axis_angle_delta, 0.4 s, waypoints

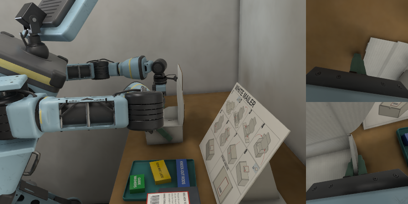R 544 -63 28, 59 -17 -79, -29 -96 -1, 8. L 638 306 17, 0 0 -100, -29 -96 0, 0. Base. Camera 271 -930 497, 24 91 -33, 96 -28 -9

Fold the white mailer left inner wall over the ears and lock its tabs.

right position: -0.1 -0.4 -1.4; rotation: -0.62 -0.76 -0.18 1.4; gripper: 0.0
left position: 0.2 -0.1 -0.8; rotation: -0.39 0.87 0.29 0.1
base: 0.0 0.0 0.0
